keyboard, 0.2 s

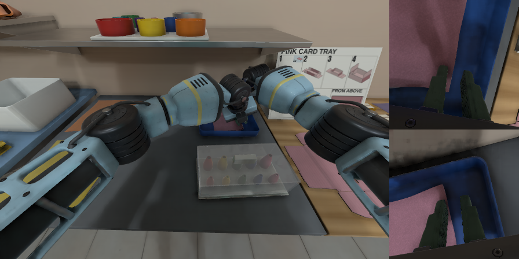R 217 360 601, -4 81 58, 100 6 -1, 18. L 198 356 415, 41 85 33, 90 -44 0, 18. Base. Head 2 44. Camera 394, 0 70 72, 100 0 0

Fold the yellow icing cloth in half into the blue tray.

R> d3 r6 s6 i1 L> d3 r7 s1 l2
